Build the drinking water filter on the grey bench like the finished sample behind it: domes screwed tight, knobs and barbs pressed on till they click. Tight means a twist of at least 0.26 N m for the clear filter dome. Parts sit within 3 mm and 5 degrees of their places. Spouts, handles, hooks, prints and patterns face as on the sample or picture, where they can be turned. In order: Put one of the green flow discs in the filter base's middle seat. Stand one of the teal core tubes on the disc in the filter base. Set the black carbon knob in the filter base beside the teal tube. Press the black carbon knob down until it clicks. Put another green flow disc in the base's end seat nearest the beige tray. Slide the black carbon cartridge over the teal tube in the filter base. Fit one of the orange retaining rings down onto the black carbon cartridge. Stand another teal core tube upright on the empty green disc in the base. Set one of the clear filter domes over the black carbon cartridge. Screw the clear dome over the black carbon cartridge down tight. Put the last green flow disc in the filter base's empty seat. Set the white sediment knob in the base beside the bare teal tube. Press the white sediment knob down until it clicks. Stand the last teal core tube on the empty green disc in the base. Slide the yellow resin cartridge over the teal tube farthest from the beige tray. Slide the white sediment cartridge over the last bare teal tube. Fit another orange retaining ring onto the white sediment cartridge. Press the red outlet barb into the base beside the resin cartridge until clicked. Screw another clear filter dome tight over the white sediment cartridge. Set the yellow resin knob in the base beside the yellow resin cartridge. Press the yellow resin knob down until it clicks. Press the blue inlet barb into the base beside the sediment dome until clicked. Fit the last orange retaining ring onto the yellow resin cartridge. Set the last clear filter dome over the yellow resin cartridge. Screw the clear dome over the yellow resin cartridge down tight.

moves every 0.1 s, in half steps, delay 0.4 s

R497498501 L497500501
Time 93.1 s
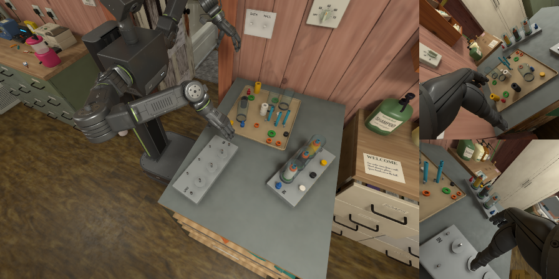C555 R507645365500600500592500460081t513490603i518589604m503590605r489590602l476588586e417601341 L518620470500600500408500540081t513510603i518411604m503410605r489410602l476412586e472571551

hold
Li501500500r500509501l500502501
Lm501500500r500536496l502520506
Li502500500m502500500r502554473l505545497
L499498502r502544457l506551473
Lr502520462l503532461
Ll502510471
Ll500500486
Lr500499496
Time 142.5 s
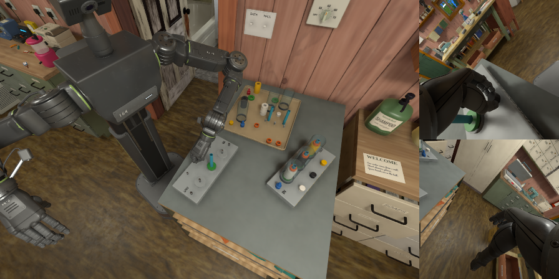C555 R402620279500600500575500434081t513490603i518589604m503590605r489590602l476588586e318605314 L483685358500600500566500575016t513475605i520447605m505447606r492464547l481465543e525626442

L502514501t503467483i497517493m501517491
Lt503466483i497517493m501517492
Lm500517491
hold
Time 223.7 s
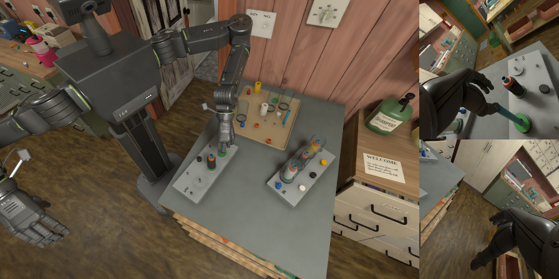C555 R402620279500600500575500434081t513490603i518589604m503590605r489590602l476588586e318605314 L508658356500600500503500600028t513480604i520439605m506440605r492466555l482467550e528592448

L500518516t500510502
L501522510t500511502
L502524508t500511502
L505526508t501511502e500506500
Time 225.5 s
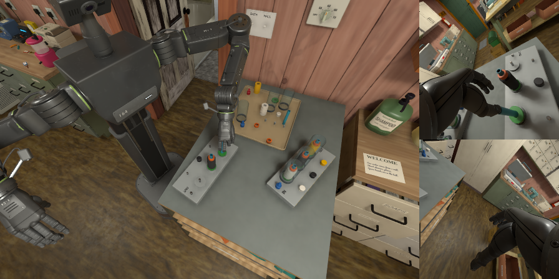C555 R402620279500600500575500434081t513490603i518589604m503590605r489590602l476588586e318605314 L509661360500600501503499600033t513485605i520439605m506440605r492466555l482467550e528593451

hold
hold
hold
hold
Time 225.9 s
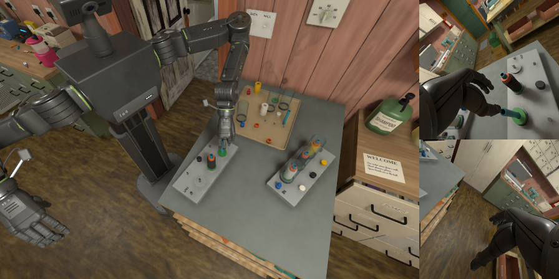C555 R402620279500600500575500434081t513490603i518589604m503590605r489590602l476588586e318605314 L509657360500600500503500600032t513484605i520439605m506440605r492466555l482467550e527592452

L496480500t500503499i500497500m500496500
L490464494
L469464474t500503500
L448478451
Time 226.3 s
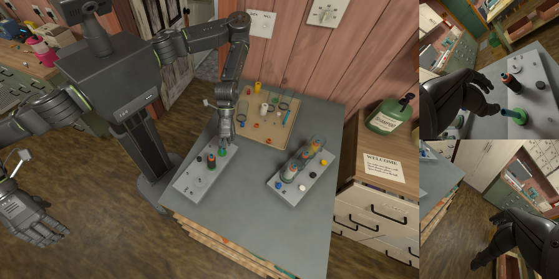C555 R402620279500600500575500434081t513490603i518589604m503590605r489590602l476588586e318605314 L509657360500600500503500600030t513482605i520439605m506440605r492466555l482467550e527591453

L438506441e514492408
L440528442
L456542461
L475542480
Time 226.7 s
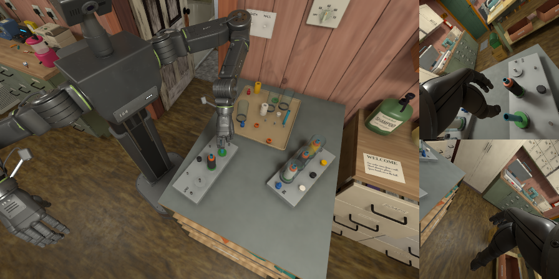C555 R402620280500600500575500434081t513490603i518589604m503590605r489590602l476588586e318605314 L507652357500600500503500600037t513485604i520436605m506436605r492466555l482467550e527590452

L489530495
hold
hold
hold
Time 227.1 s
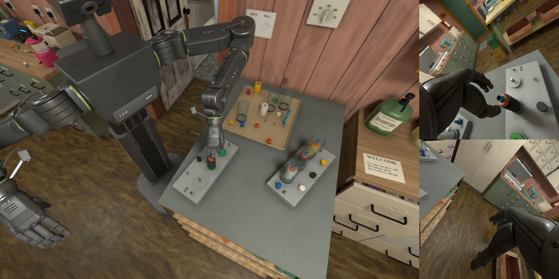C555 R402620279500600500575500434081t513490603i518589604m503590605r489590602l476588586e318605314 L498657348500600501503499600037t513486605i520436605m506436605r492466555l482467550e529590438

hold
L501526503t500494500i500504500m500505500
L502548504
L501550506t500494500i500504500m500505500
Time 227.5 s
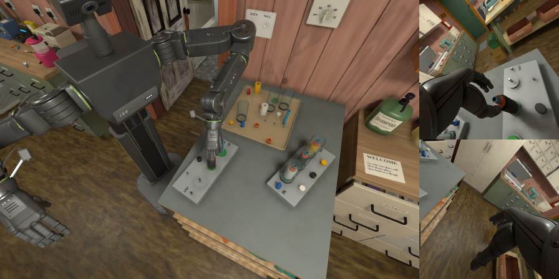C555 R402620279500600500575500434081t513490603i518589604m503590605r489590602l476588586e318605314 L497659348500600500503500600037t513486605i520436605m506436605r492466555l482467550e530592436

Lt500495500i500504500m500505500
Lt500496500i500504500m500505500
L499502502t500496500i500504500m500505500
Lt500496500i500504500m499500500
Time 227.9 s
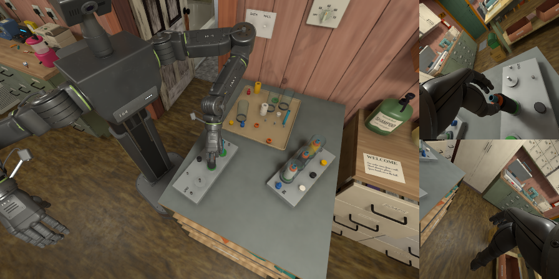C555 R402620279500600500575500434081t513490603i518589604m503590605r489590602l476588586e318605314 L497664348500600500503500600029t513481605i520440605m506440605r492466555l482467550e530594435

Lt500501500i500504500m500499500
Li500504501
Lt500495499i499501500m500502500
Lt501488497i499503498m500506498r500500499l500500499
Lt501487497i499504498r500500497l501500498
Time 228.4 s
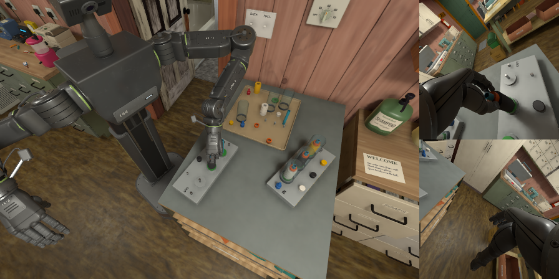C555 R402620279500600500575500434081t513490603i518589604m503590605r489590602l476588586e318605314 L497666348500600500503500600020t513477605i520445605m505443605r492466555l482467550e530597435

L500502504t501490497
L498504503t501489497i499505499l501499498
L498506503t501487497m499506498r500500498l501500498
Li499506498r500500498l500500498
Lt501486496i499507498m500507498r500500498l500500498
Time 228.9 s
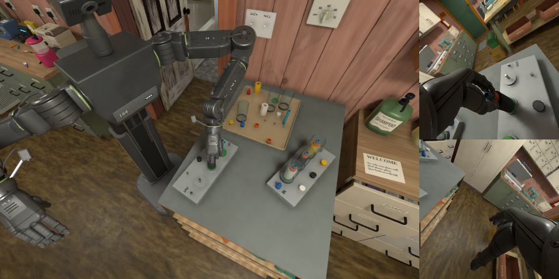C555 R402620279500600500575500434081t513490603i518589604m503590605r489590602l476588586e318605314 L497666348500600500503500600018t513476605i520446605m506444605r492466553l482467548e530597435

Lt501484495m500508497r500500498l500500498
Lt501482494i499508498m500509497r500500498
Lr500499498l500499498
hold
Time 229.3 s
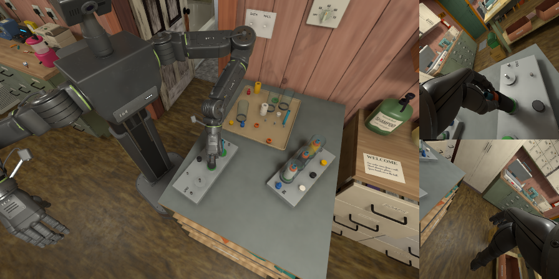C555 R402620279500600500575500434081t513490603i518589604m503590605r489590602l476588586e318605314 L497667348500600500503500600017t513475605i520447605m505444605r492466551l483467546e530597435

hold
L498504503497500498500
L497506505490500496500r500499499l500499499
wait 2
L500504504498500499500
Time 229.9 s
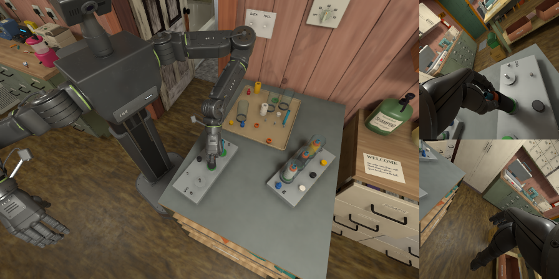C555 R402620279500600500575500434081t513490603i518589604m503590605r489590602l476588586e318605314 L497667348500600500503500600017t513475604i520447605m505444605r492465548l482466543e530597435

hold
hold
hold
L500506504
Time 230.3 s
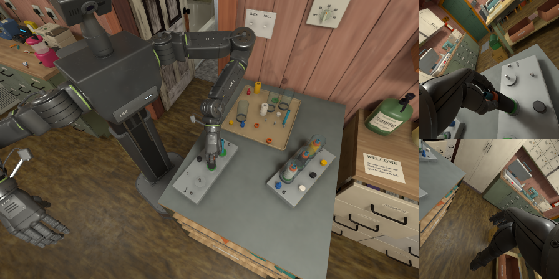C555 R402620279500600500575500434081t513490603i518589604m503590605r489590602l476588586e318605314 L497667349502600496503504600017t512475604i520447605m505444605r492464547l482465542e530599436

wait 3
L499502502t501491498i499504499m500505499
L499500502t501500500i500501500m500501500
Lt500501500i500499500m500499500
L499496502t500501500i500498500m500498500
L501478506500498500500t500501500i500497500m500498500
L507458511500492500500t500502500i500497500m500497500e500470516
L528440534500484500500t500509500i500491500m500492500r500500502l500502502
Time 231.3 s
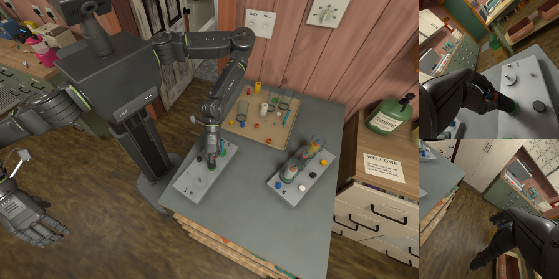C555 R402620279500600500575500434081t513490603i518589604m503590605r489590602l476588586e318605314 L497667349502600496503504600018t512476605i520447605m505444605r492464547l482465542e530599437

L549436561500476500500t500514500i500487500m500487500r500501503l500502504
L572448586502472501500t500517500i500483500m500484500r500503504l500501503
L584466601502470501500t500518500i500482500m500483500r500501505l501500505
L591482608502468501500t501514500i500486500m500488500
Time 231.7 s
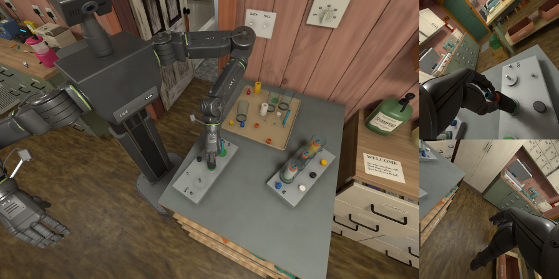C555 R402620279500600500575500434081t513490603i518589604m503590605r489590602l476588586e318605314 L497665349502600496502504600023t512478605i520444605m505441605r492464547l482465542e530598437

L595492610502468501500r500499503
L595498610502466501500r500500502
L595500610502466501500l500500501
L595500610502466501500
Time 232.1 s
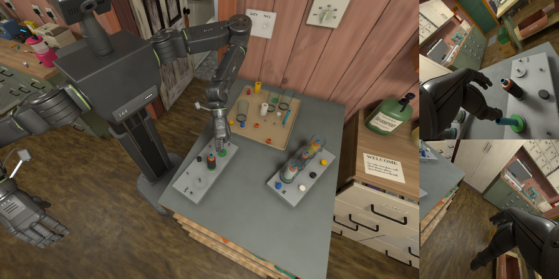C555 R402620279500600500575500434081t513490603i518589604m503590605r489590602l476588586e318605314 L507656360502600497488504599058t512495605i520425606m505424606r492467552l482467546e527594454

L594500611502468501500
L594500611502468501500e431526578
L594500611503468499500e432528564
L595500610503466499500e442528553
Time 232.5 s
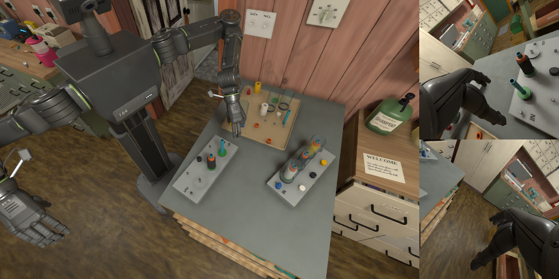C555 R402620279500600500575500434081t513490603i518589604m503590605r489590602l476588586e318605314 L522655377502600497470503595074t513504605i520417606m505417606r492466555l482467549e518597474

L593500609502468501500
L593500609502468501500
L593500609502468501500
L593498609503466499500
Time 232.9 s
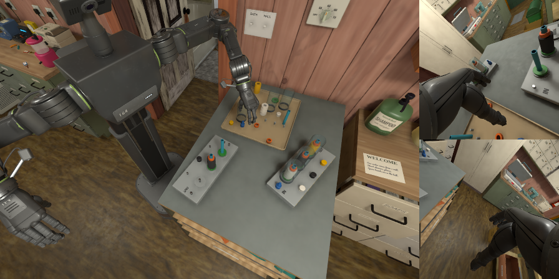C555 R402620280500600500575500434081t513490603i518589604m503590605r489590602l476588586e318605314 L538655395501600498453502588074t513504605i520417606m505417606r492466555l482467550e507601488

L595498610503466499500e480508514
L595498610501466498500e485510509
L593502609500468500500e497510501
L589512604500468500500
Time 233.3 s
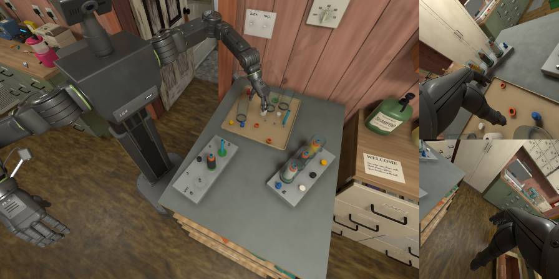C555 R402620280500600500575500434081t513490603i518589604m503590605r489590602l476588586e318605314 L553655412501600499438501578074t513504605i520417606m505417606r492466555l482467550e499604494

L582524595502470501500
L562538571503476499500
L538544545503482499500
L517534518
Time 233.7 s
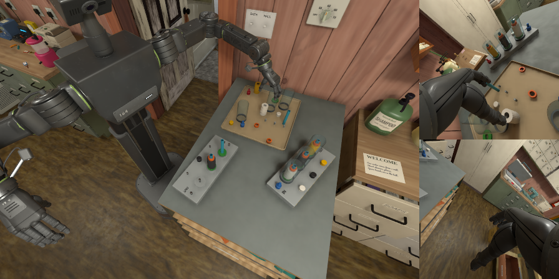C555 R402620280500600500575500434081t513490603i518589604m503590605r489590602l476588586e318605314 L568655430500600499425501566074t513504605i520417606m505417606r492466555l482467550e496605496

L506520506
hold
hold
hold
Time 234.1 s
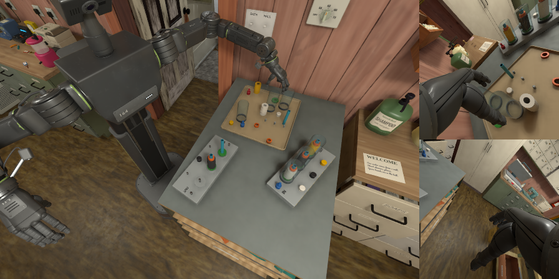C555 R402620280500600500575500434081t513490603i518589604m503590605r489590602l476588586e318605314 L579660443499600500416500554074t513504605i520417606m505417606r492466555l482467550e498605495

hold
hold
L498498499
L497498498
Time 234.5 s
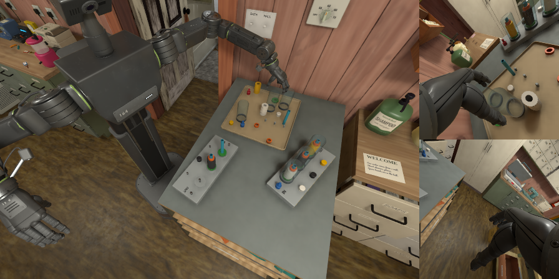C555 R402620280500600500575500434081t513490603i518589604m503590605r489590602l476588586e318605314 L580663444500600500415500552074t513504605i520417606m505417606r492466555l482467550e498605494

hold
hold
L498498499
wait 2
L499516502t500496500i499504500m500504500
L499534502
L499544502i500504500m500504500
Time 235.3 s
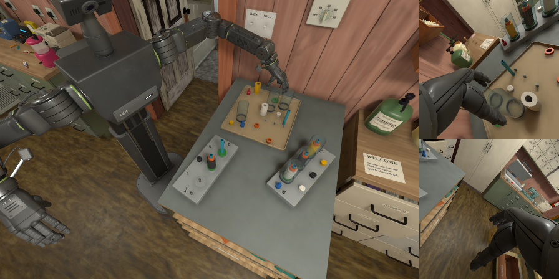C555 R402620280500600500575500434081t513490603i518589604m503590605r489590602l476588586e318605314 L580663443500600500415500552074t513504605i520417606m505417606r492466555l482467550e498605494

L499540502t499497500i500503500m500504500
L499526502t499497500i500503500m500505500
Lt500497500i500504500m500505500
Lt500497500m500505500
Lt500497500i500504500m500505500
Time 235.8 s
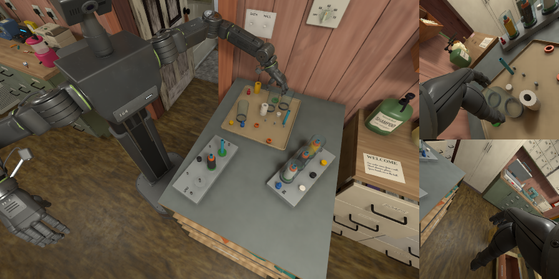C555 R402620280500600500575500434081t513490603i518589604m503590605r489590602l476588586e318605314 L580667443500600500415500552066t513500605i520421606m505421606r492466555l482467550e499604494

Lt500497500i500503500m500505500
Lt500497500i500504500m500505500
Lt500502500i500504500m500500499
Li500504500
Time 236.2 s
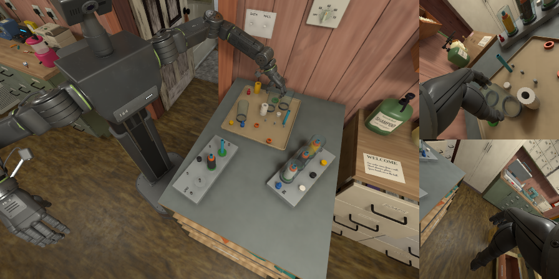C555 R402620280500600500575500434081t513490603i518589604m503590605r489590602l476588586e318605314 L580670443500600500415500552058t513497605i520425606m505427606r492466555l482467550e500604493

Li500504500m500499500
Lt500497500i500501500m500502500
L497486501t501487500i500504500m500507500r500500499l500500499
L498460499t501478499i499509499m500511498r500500497l500500498
L498426499t501477498i499511499m500511498
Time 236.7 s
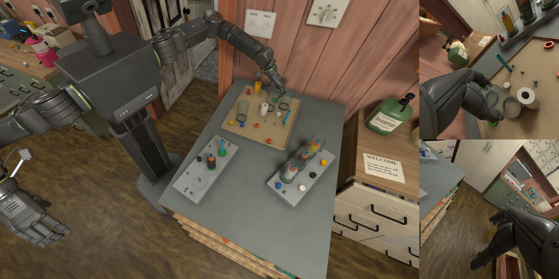C555 R402620280500600500575500434081t513490603i518589604m503590605r489590602l476588586e318605314 L580670443500600500415500552055t512497605i520431606m505429605r492466555l482467550e500604493

L497394501t501477497i499513498m500512497l501500498e484508511
L491372495500504500500r500500498l501500498
L484364483500512500500r499500498
L467372466500516500500r499500498l500500498
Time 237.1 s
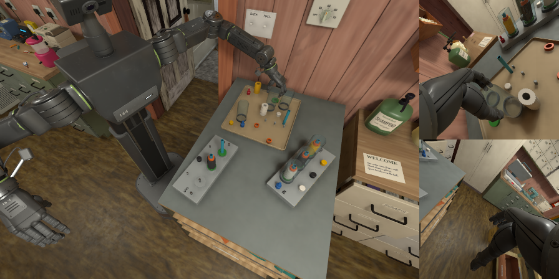C555 R402620280500600500575500434081t513490603i518589604m503590605r489590602l476588586e318605314 L580667443500600500415500552050t513494605i520432606m505431605r492466553l482467548e500604493

L451386446500520500500
L435404427500520500500r500500498l500500498
L421424414500522500500
L413442404500522500500
